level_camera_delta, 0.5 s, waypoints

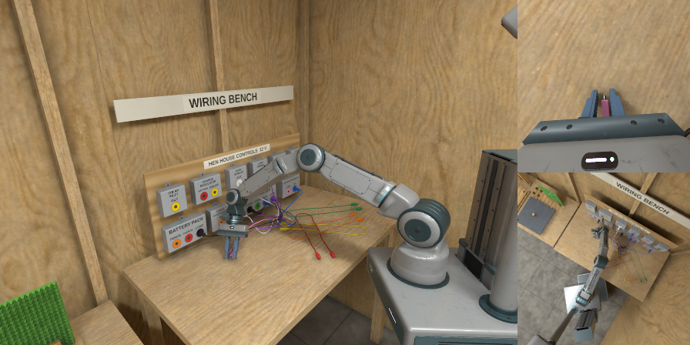R -140 643 956, -13 87 -48, -97 -1 25, 21. Base. Camera 658, -2 31 95, 100 5 0

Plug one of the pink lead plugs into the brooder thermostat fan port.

R507499523 B500500500
